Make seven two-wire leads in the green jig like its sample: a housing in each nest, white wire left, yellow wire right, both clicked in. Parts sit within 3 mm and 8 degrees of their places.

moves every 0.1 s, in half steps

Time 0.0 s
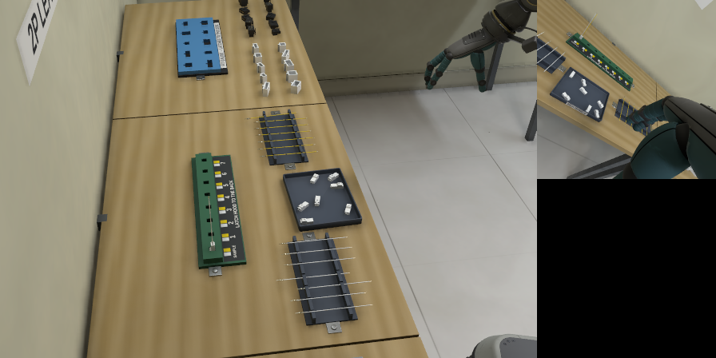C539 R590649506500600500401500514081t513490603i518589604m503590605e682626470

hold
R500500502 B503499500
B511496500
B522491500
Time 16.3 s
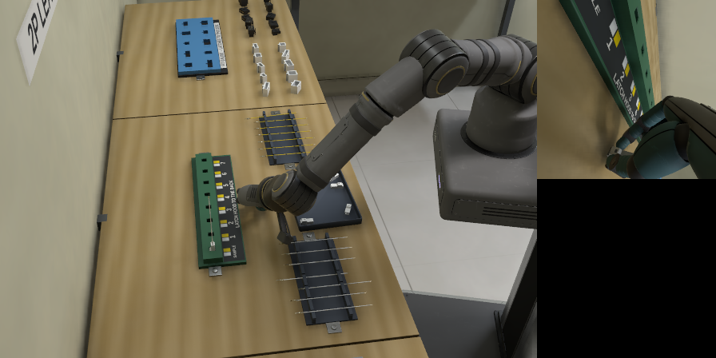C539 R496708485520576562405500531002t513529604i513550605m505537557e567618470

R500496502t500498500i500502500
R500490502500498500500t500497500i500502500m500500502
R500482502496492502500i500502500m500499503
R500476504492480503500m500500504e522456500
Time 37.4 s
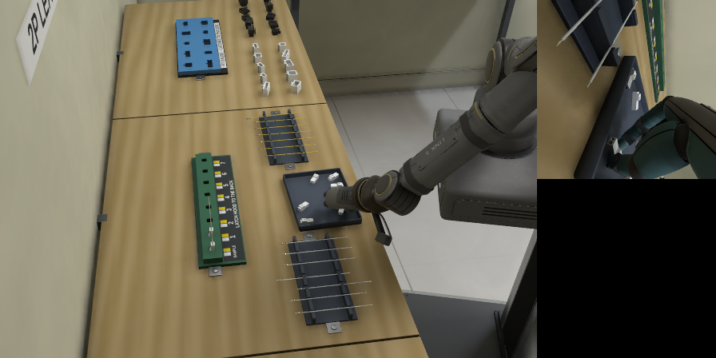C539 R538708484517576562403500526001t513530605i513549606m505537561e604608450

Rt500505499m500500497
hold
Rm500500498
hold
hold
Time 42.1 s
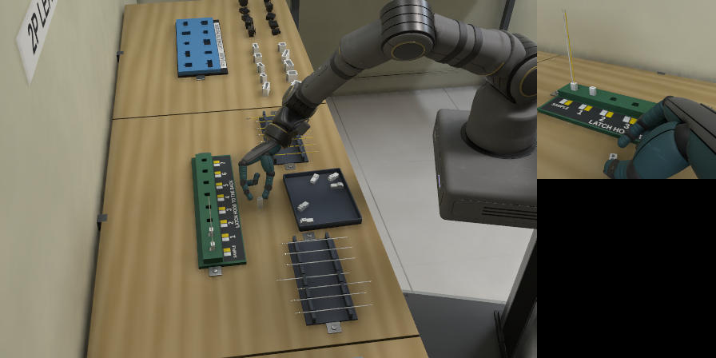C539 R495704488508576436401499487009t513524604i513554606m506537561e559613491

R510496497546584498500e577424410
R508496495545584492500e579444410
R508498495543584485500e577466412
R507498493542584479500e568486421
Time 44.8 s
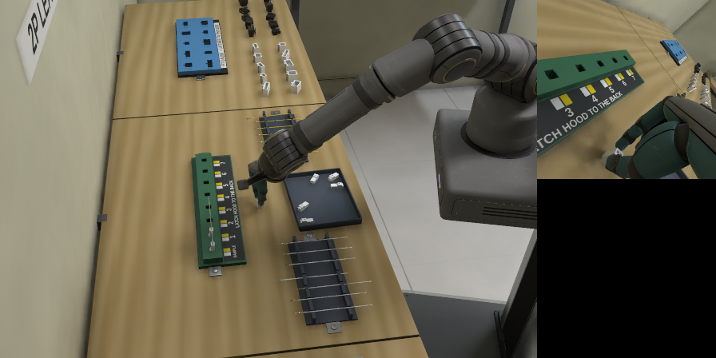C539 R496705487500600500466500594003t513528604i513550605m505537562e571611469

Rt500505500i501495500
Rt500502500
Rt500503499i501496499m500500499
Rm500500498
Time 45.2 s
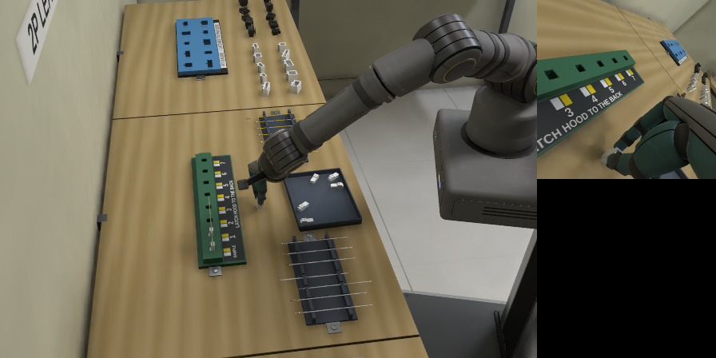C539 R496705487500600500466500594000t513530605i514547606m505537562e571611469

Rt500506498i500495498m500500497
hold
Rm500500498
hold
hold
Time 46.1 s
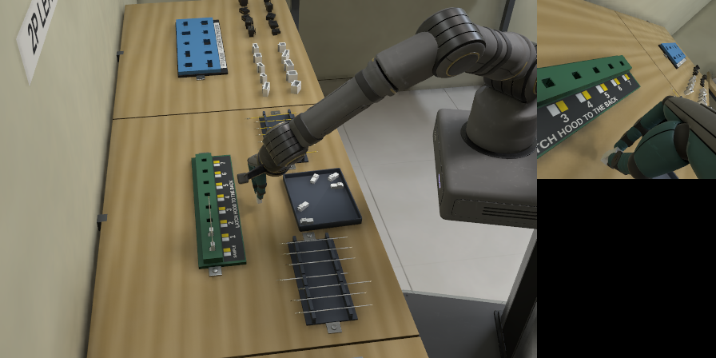C539 R496701487500600500465500594000t513531604i513547606m505537557e572609470

R481452488500468500500
R470470480502448500500
R458490473502428502500
R451500466502418504500
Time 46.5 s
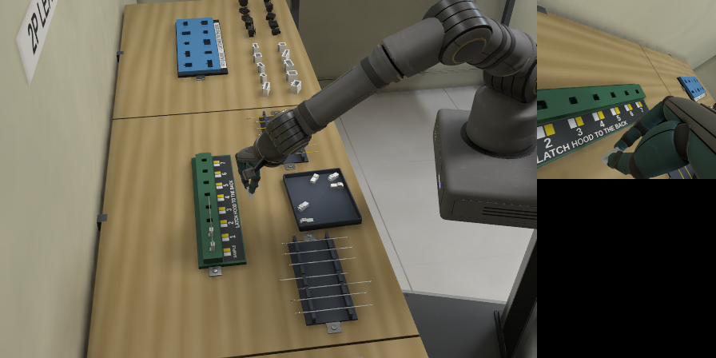C539 R491695484499600501442499581000t513531605i513547606m505537555e574604472

R449504464500412504500
R449506464500412504500
R449504464498410504500
R449506466498412504500
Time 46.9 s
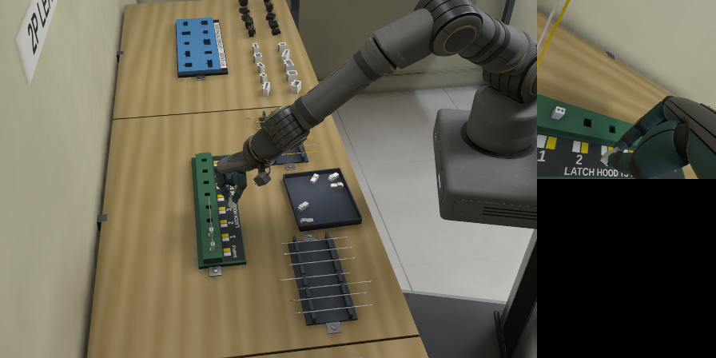C539 R481696477498600500407498536000t513531605i513547606m505537555e571603477

R450508468498416504500
R454510470498424504500
R464510479498442504500
R473508488496460502500
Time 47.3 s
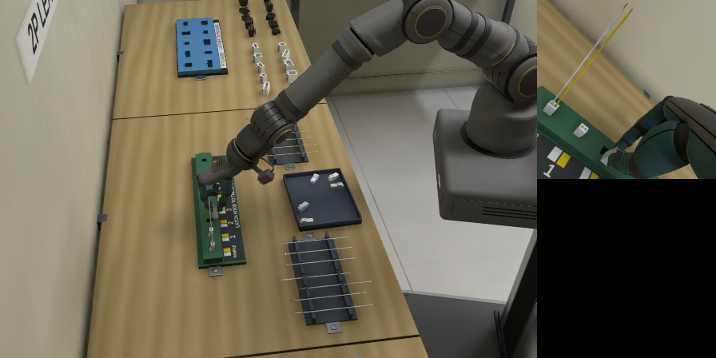C539 R475698472497600498400497497000t513531605i513547606m505537555e564605491

hold
hold
hold
hold
R500500502
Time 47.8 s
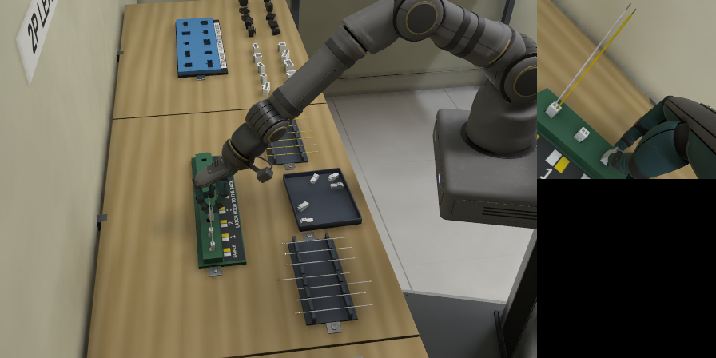C539 R473698471497600496401496489000t513531605i513547606m505537555e561607497

hold
hold
R500500502500502504500
R498502502500504506500
R498504502
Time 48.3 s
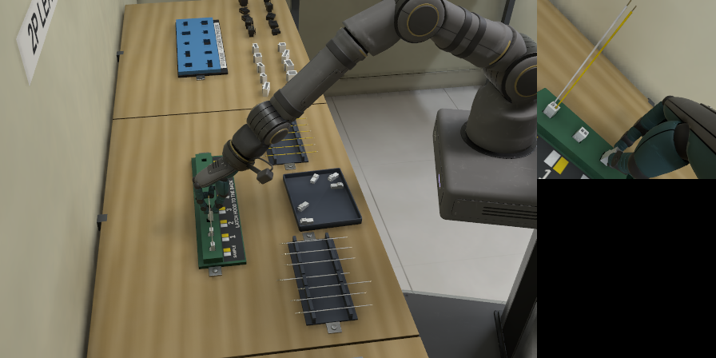C539 R472699471495600496401494490000t513531605i513547606m505537555e562607495

R498504504t502507498
R496504504
R496504504
R498504502
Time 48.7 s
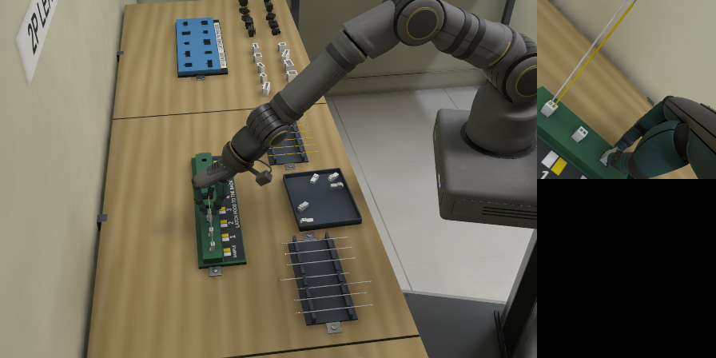C539 R472700472494600496401494490000t513531605i513547606m505537555e561608494

R502504500
R502504500
R502504500
hold
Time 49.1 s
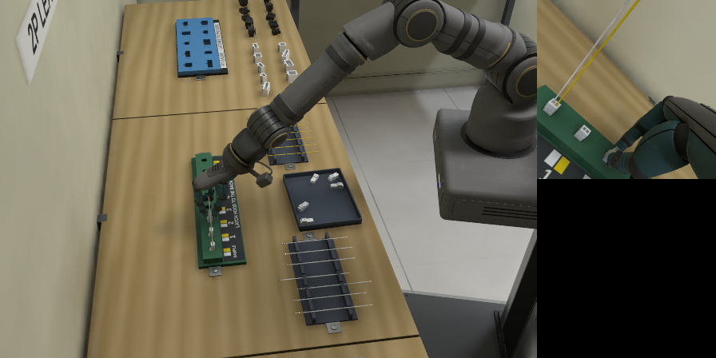C539 R472701471494600496401494490000t513531605i513547606m505537555e561608494

hold
R500500502
hold
hold
R500502502
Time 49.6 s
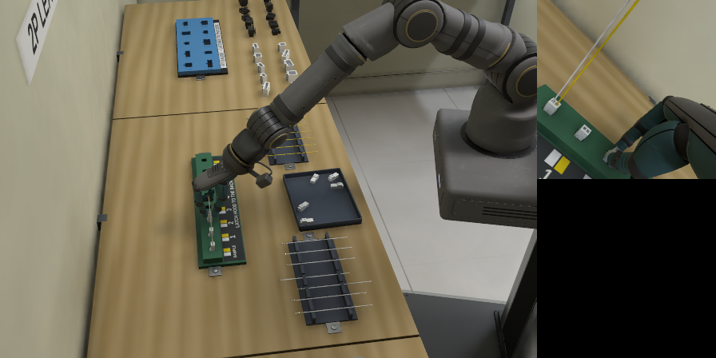C539 R472701471494600496401494490000t513531605i513547606m505537555e561608494

R500506502t501505498i501494498
R500508502t500502500i500498500
R500508502t500499500i500501500
R500506502t500499500i500501500
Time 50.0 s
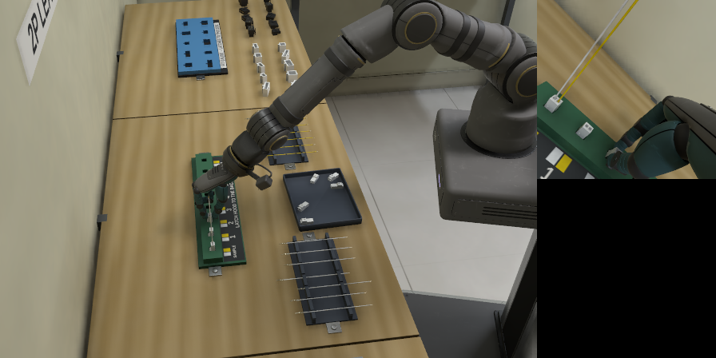C539 R472702472494600496401494490000t513530605i513548606m505537555e561609493

Rt500498500i500502500
Rt500498500i499503500
Rt500495500i499506500m500500501
Ri499506499m500500502
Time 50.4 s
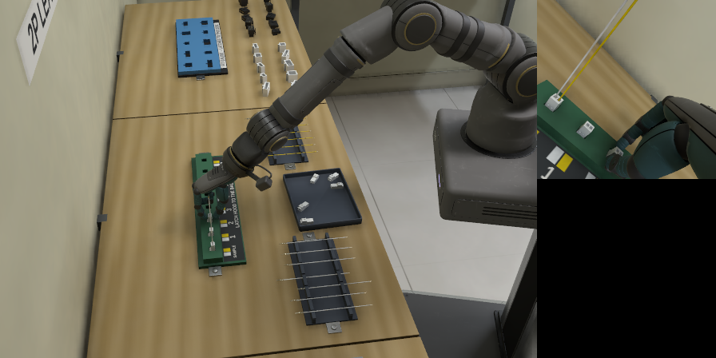C539 R472703472494600496401494490005t513527605i513552606m506537556e561610493

Ri500504499
Rm500500502
Rm500500502
hold
R502496502500502500500m500500502
R504482502500504500500
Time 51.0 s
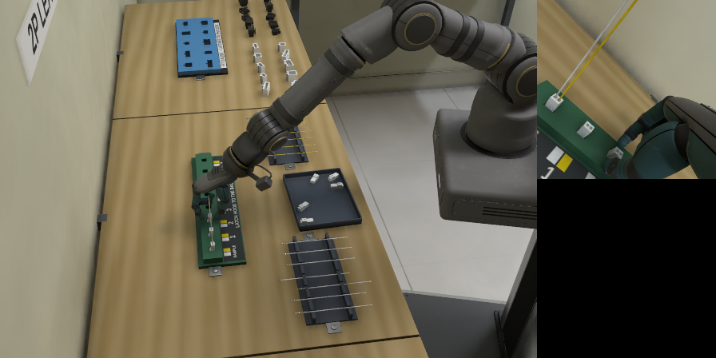C539 R472703472494600496401494491009t513525605i513555605m506537559e561609493

R512470505502508500500m500500502
R535466515506524498500
R560470529510542497500m500500502
R587480543514564495500
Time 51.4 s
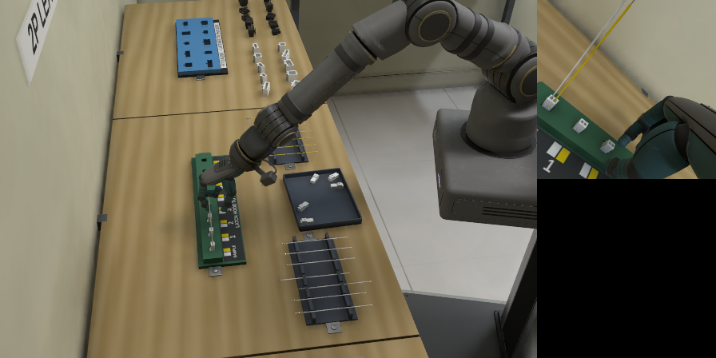C539 R477698474495600500400495502009t513525605i513555605m506537561e566604486

R602486554516580495500
R611492561517590493500
R615496561517592491500e563494435
R617500564515594487500
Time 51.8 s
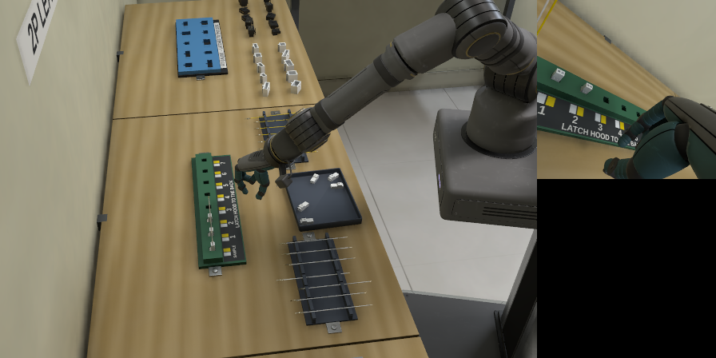C539 R495697483501600509412497548009t513525605i513555605m506537562e579601469

R619504564515594483500
R619504566512592481500
R619504564510592481500
R615504565508588481500
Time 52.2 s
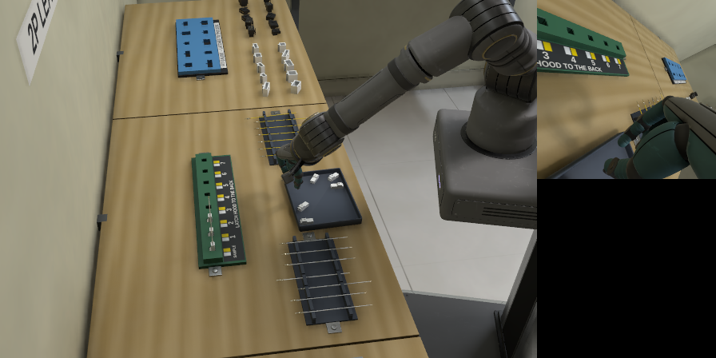C539 R513697492515598512444498583009t513525605i513555605m506537562e583600467

R610504561506584480500
R588502549501568482500
R563502535499548486500
R534500521499526492500
